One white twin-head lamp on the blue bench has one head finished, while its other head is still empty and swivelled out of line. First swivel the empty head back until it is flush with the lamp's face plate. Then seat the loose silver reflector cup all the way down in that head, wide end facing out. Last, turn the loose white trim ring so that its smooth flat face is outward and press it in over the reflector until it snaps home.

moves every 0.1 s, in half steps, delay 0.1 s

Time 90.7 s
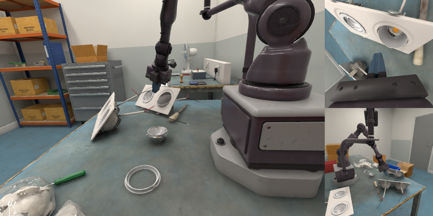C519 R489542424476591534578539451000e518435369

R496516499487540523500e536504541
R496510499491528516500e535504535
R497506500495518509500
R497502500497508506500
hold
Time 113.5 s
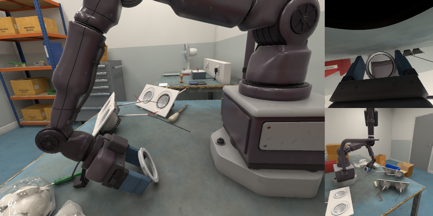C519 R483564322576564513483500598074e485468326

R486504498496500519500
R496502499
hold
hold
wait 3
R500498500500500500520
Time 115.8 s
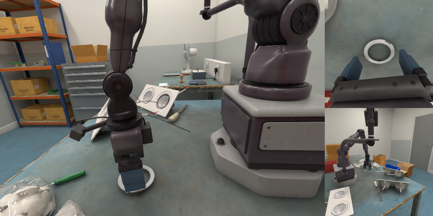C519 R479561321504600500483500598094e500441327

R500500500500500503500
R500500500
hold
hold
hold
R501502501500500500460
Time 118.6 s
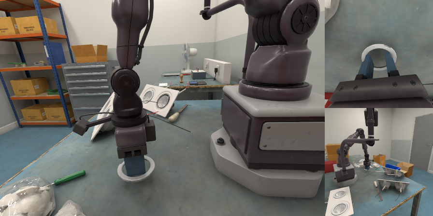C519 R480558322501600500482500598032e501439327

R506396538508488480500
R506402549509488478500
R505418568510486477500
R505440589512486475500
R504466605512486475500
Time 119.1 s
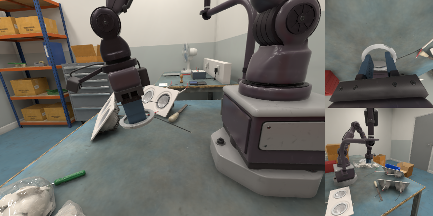C519 R482533335518598509471496596032e517426335

R503488612510488477500
R503500615509488478500
R502502616511488480500
R503502615511488480500
R502502613511488480500
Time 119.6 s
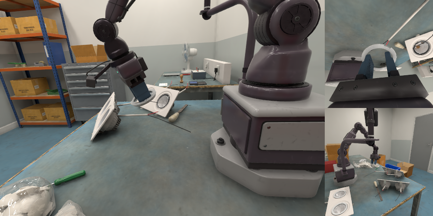C519 R483531368537590522459495591032e512430345

R502502613509488481500
R502502613509488481500
R503502615511488480500
R500504615511488480500
R502508613511488480500
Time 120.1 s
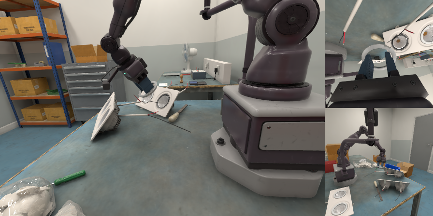C519 R483531395549581532449496586032e506437352

R506518609511488480500
R516544594511486480500
R524566577509486481500
R526566554508490486500
R523552534505494491500
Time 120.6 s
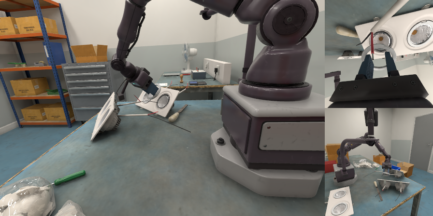C519 R488543421559567545440500580032e497455364

R515532519
R509516511
R504508504
hold
hold
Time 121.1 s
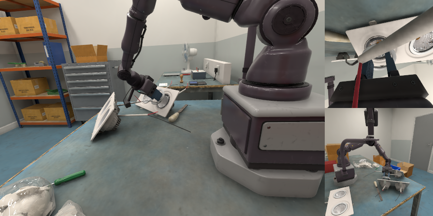C519 R491547424560566546439500579032e496459366

R500500500
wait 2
R510512507501498499500
R520522513
R522524515501500499500
R516518512
R512514508
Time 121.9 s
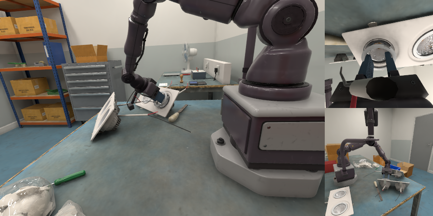C519 R494551426560565547438500578032e495461367

R507508507
R506506505
R506506505
R506506505
R504506504
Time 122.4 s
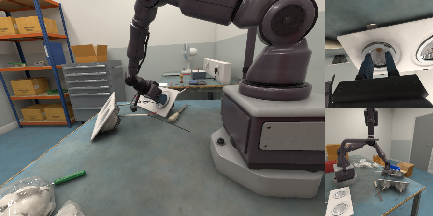C519 R496554428560565547438500579032e495463368

R507506504
R507508504
R509510505
R509510505
hold
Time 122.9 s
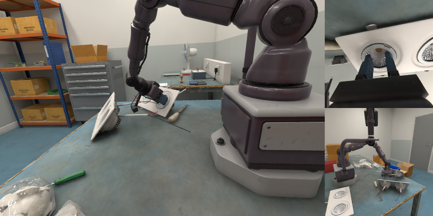C519 R497554428560565547438500578032e495463368

hold
R503502503
R500498500
R497496497
R496496496
R496494496
hold
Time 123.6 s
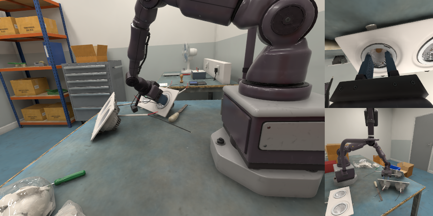C519 R496554428560565547438500579031e495463368

R499498501
R502500504
R503502503
R503502503
hold
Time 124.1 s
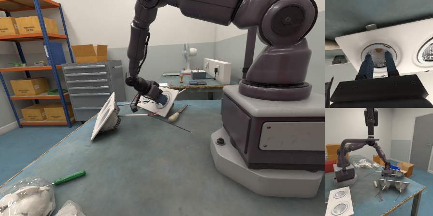C519 R496554428560565547438500578031e495463368

hold
hold
R501500501500500500490
hold
hold
hold
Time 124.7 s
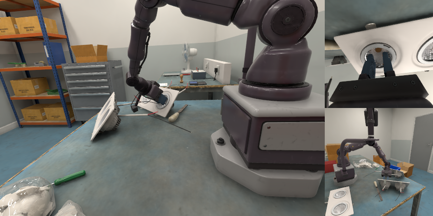C519 R497554428559565547438500578021e495463368

hold
R499500499
R491488492
R480470484
R472458477
R474454478
R480464484
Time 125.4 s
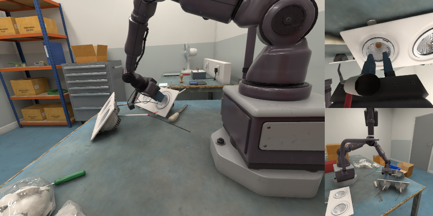C519 R493549425559565547438500578021e496459366

hold
hold
hold
R500500500
R500498500500500500540
R498488496495496506540
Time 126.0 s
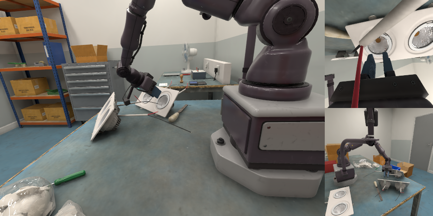C519 R490544423559565547438500578021e496457364

R498478493488492513540
R498468490484488520540
R498464487484486523524
R497460486485484525500
R497458489487482526500
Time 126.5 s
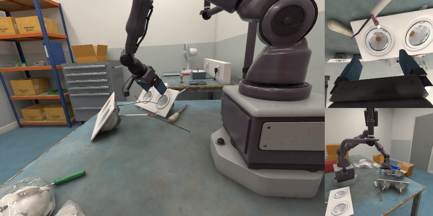C519 R490537421544578544431498572094e506442363

R497458489488480527500
R495458487491480527500
R497456486494480527500
R498454487497480527500
R497454489497478527500
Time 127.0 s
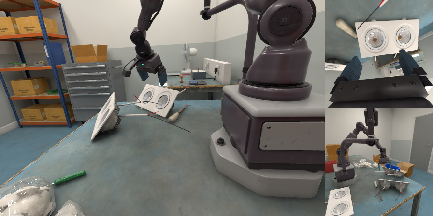C519 R489525418514589543420485558094e522428360

R497454489501480525500
R497462492502484521500
R498474493502488515500
R498486496502492507500
hold
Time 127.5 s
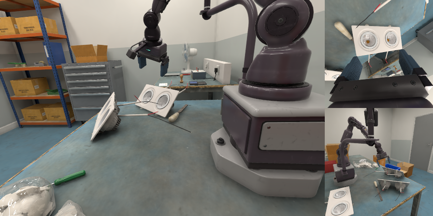C519 R488516415491589544417468546094e533422355

R500500500500500500500
R500500500
hold
hold
hold
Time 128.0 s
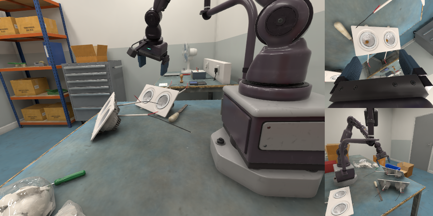C519 R488516415490589544417468545094e533422355

hold
hold
hold
hold
hold
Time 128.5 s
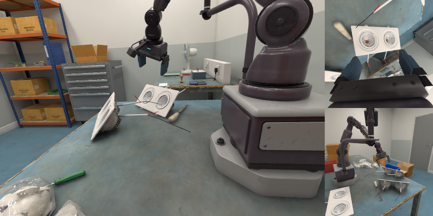C519 R488516415490589544417468545094e533422355

done
